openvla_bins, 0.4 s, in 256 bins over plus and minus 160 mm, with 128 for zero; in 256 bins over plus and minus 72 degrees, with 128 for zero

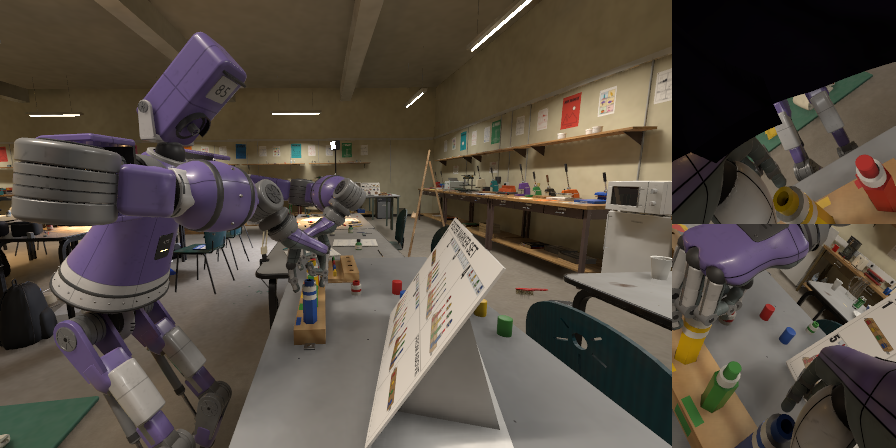R -60 136 681, 2 99 15, 88 -8 46, 30, tips 15 16 124, 15 78 126, 6 44 74, -10 40 66. L -66 115 836, 1 99 15, 99 -3 11, 30, tips 14 -16 124, 15 -78 126, 7 -44 74, -10 -40 66. Base. Camera 1181, -1 -99 -15

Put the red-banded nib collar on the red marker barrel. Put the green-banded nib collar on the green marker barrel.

139 99 91 128 134 129 79 128 128 128 128 128 128 128 128 128 128 128 128 128 94 123 128 128 128 80 128 128 128 128 128 128 128 128 128 128 128 128 128 128 128
